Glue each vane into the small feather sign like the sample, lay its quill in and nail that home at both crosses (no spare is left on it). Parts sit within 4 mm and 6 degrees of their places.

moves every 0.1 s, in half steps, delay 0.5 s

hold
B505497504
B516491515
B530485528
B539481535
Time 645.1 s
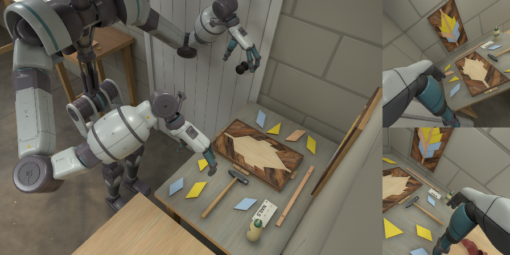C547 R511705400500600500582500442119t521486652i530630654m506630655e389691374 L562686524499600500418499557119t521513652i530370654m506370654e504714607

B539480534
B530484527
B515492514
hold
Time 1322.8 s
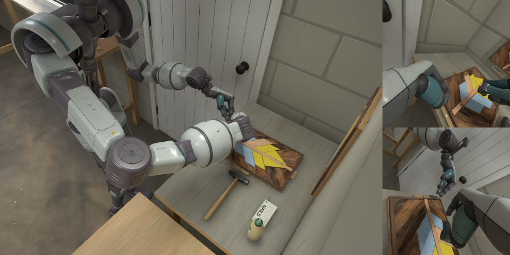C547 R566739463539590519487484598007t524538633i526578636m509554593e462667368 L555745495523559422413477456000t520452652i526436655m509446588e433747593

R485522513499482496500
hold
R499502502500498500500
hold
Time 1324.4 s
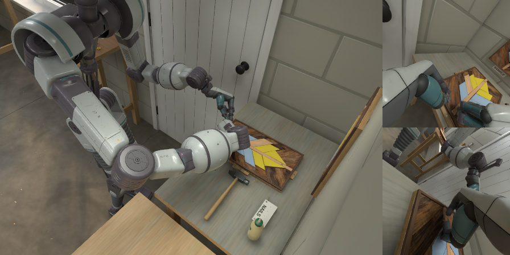C547 R557754471538586533455486588007t524538633i526578636m509554593e461681374 L555745495524558422413477456000t520452652i526436655m509446588e433747593

Rt500501500i500499500
Rt500501499i500499499m500500498
Rt500499500i500498500m499500500
Rt500499500i500499500m500500501
Rt501500500i500499500m500500499
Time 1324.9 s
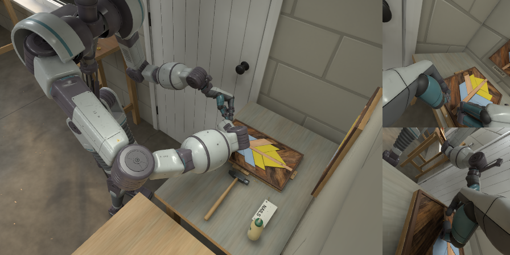C547 R557754471538586533455486588002t524542633i526575636m509554593e461681374 L555745495524558422413477456000t520452652i526436655m509446588e433747593

Rt500501500i500499500m501500500
hold
Rm500500499
Rt500501500i500499500m500500497
Rt500500501m499500501
Rt500501500
R500502500m500500502
R502506501
R502508501
R500508500 Li500496501
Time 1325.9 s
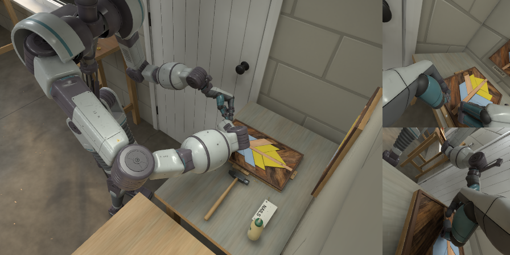C547 R557754471538586533455486588000t524543633i527572635m508554592e461681374 L555745495524558422413477456000t520452652i526436655m509446588e433747593

R499506498
R500506500
R500506500
Rt501500501 Li500497500
hold
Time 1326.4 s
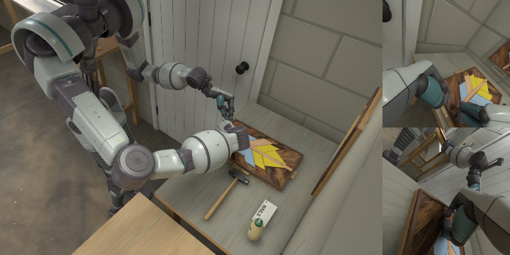C547 R558755472538586533455486588000t524544633i527572635m509554593e462682375 L555745495524559422413477456000t520452652i526436655m509446588e433747593

hold
Rt501502501i500496500 Li500497500
Rt501504501i501495500
Ri501495500
Rt501504500i501496500
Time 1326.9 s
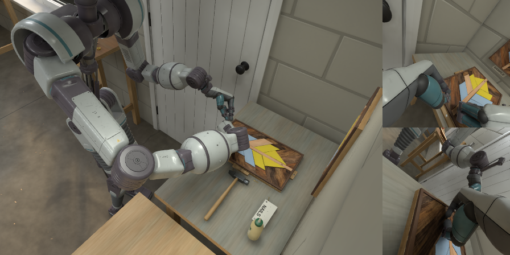C547 R557756471538586533455487588000t523545633i527572635m509554593e461682375 L555745495524558422413477456000t520452652i527436655m509446588e433746593

Rt501500500i500499500
Rt500502499i500497499m500500499
Rt500503498i500496498m500499496
Rt501503498
Rm500500496
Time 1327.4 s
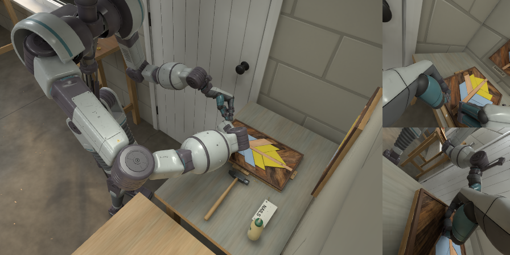C547 R557756471538586533455486588000t524548633i528568636m509554593e462682375 L555745495524558422413477456000t520452652i527437655m509446588e433747593

Rm500500496
Rm500500496
R500502500m500500496
R500498500m500500496
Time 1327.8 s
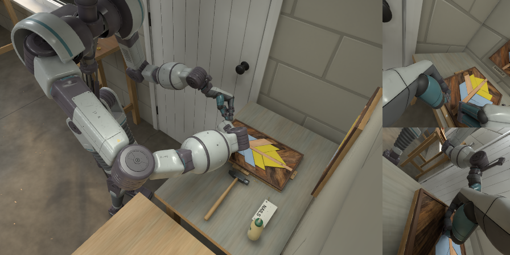C547 R557756471538587533455486588000t524549633i528566635m509554590e461682375 L555745495524558422413477456000t520452652i527437655m509446588e433747593

R502494499m500501497
R502488499m500501498
R500484500m500501499e502486493
R498482501m500501499
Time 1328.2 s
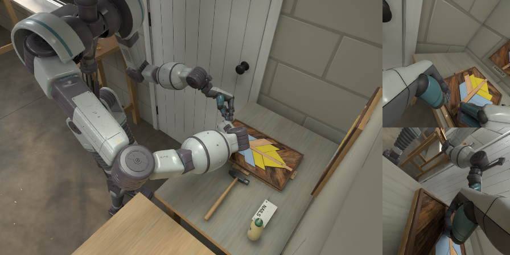C547 R557756471538586533455486588000t524549632i528566635m509554585e461682375 L555745495524558422413477456000t520452652i527437655m509446588e433747593

R500480500
R500476500
R500480500
R500490500t500501500i500499500
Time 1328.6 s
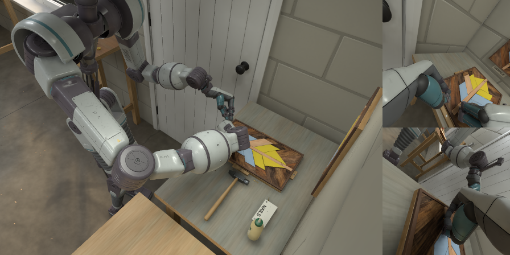C547 R558754471538586533455486588000t524549632i528565635m509555582e462681374 L555745495524558422413477456000t520452652i527437655m509446588e433747593

Rm500499502
Rm500499503
hold
R514506506m500500502
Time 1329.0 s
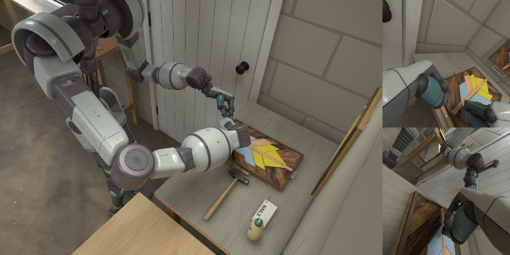C547 R558750471538586533455486588000t524549632i528565635m509555581e462679373 L555745495524558422413477456000t520452652i527437655m509446588e433747593

R542514515
R549520517m500500501e538508543
R533524511m500500501
R511522503
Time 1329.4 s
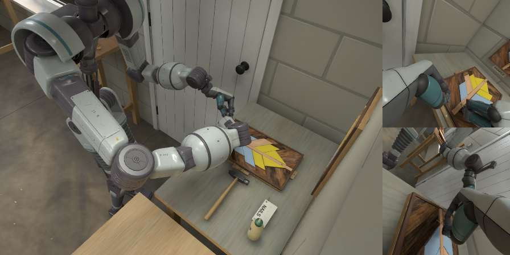C547 R558749471538586533455486588000t524549633i528566635m509554583e462678373 L555745495524558422413477456000t520452652i527437655m509446588e433747593

R498518499
R494506495
R493504496
R493504496
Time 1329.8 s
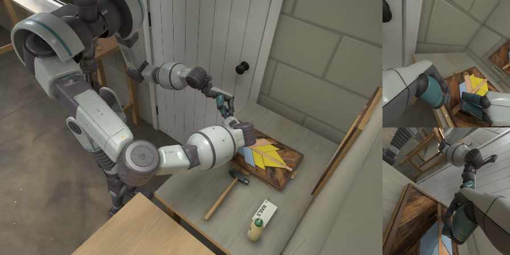C547 R565752474537587533454486588000t524549633i528566635m509554585e468680380 L555745495524559422413477456000t520452652i527437655m509446588e433747593

R493502496
R492502494
R490502495
R490502495
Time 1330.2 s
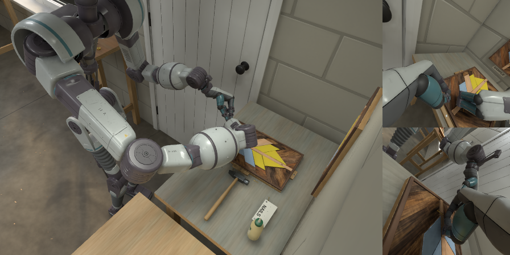C547 R565755474538586533454486588000t524549633i528566635m509554585e467682380 L555745495524558422413477456000t520452652i527437655m509446588e433747593

R493502496
R495502497
hold
hold
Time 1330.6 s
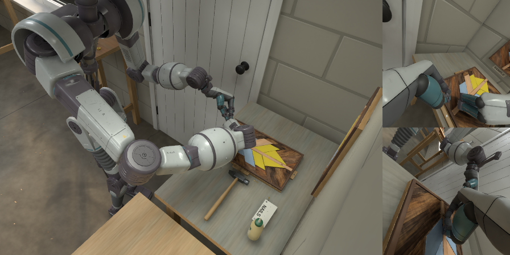C547 R563755473538586533455486588000t524549633i528566635m509554585e465682378 L555746495523558422413477456000t520452652i527437655m509446588e433747593

hold
R499494498
R496486499
R486474496t500498500i500503500m500500502e492480481
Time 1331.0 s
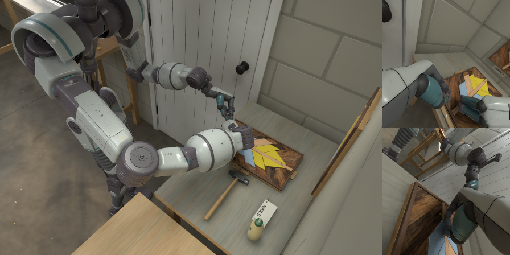C547 R562755472538586533455486588000t524549633i528566635m509554585e465682378 L555745495524558422413477456000t520452652i527437655m509446588e433747593

R475472493t500493500i499508500m500499504
R468484491t500490500i498511500m500498505
R467500493i499509500m500500506
R480504496m500500503
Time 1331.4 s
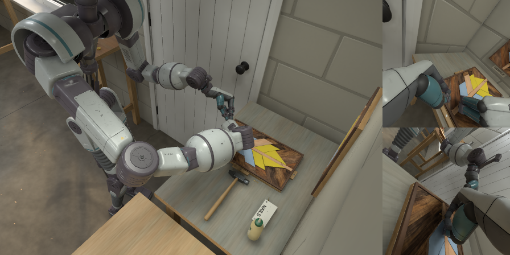C547 R562754472538587533455486588000t524549633i528566635m509554585e464681377 L555746495523558422413477456000t520452652i527437655m509446588e433747593

Rm500501502
hold
hold
hold
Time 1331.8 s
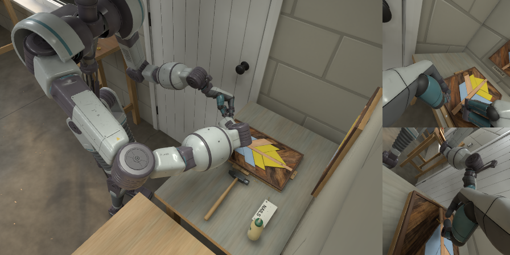C547 R556750470538586533455486588002t524541633i527575635m509553590e460679371 L555745495523558422413477456000t520452652i527437655m509446588e433747593

hold
R502510501497512505500t501502500
R507518502495522512500t500504499i500498499m500500498
R507522502494526514500t500501500i500499500m500501500e511482501
